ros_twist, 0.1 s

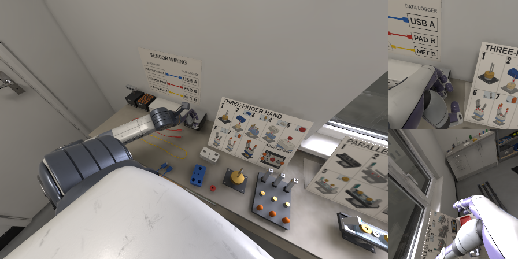R 430 -340 552, 86 -5 -50, -12 -99 -9, 96, tips 15 -12 123, 21 106 124, 4 106 125, -13 107 122, -28 104 102. L 466 307 203, 42 -53 -74, -78 -63 0, 12, tips 17 -27 106, 18 -64 107, 6 -44 74, -10 -40 66, -21 -39 60. Base. Head 39 51. Camera 109 48 686, 49 40 -77, 63 -78 0

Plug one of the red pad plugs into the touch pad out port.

right_twist: {linear: {x: 0.000, y: 0.000, z: 0.000}, angular: {x: 0.00, y: 0.00, z: 0.00}}
right_gripper: {position: 0.096}
right_thumb: {thumb_x: 0.000, thumb_y: 0.000, thumb_z: 0.000}
right_index: {index_x: 0.000, index_y: 0.000, index_z: 0.000}
right_middle: {middle_x: 0.000, middle_y: 0.000, middle_z: 0.000}
right_ring: {ring_x: 0.000, ring_y: 0.000, ring_z: 0.000}
right_little: {little_x: 0.000, little_y: 0.000, little_z: 0.000}
left_twist: {linear: {x: -0.065, y: 0.147, z: -0.159}, angular: {x: 0.25, y: 0.20, z: 0.00}}
left_gripper: {position: 0.012}
left_thumb: {thumb_x: -0.005, thumb_y: 0.043, thumb_z: 0.016}
left_index: {index_x: -0.010, index_y: -0.055, index_z: 0.022}
left_middle: {middle_x: -0.003, middle_y: 0.000, middle_z: 0.020}
left_ring: {ring_x: -0.006, ring_y: 0.000, ring_z: 0.020}
left_little: {little_x: 0.000, little_y: 0.007, little_z: 0.011}
cmd_vel: {linear: {x: 0.000, y: 0.000}, angular: {z: 0.00}}
head: {pan: 0.00, tilt: 0.00}
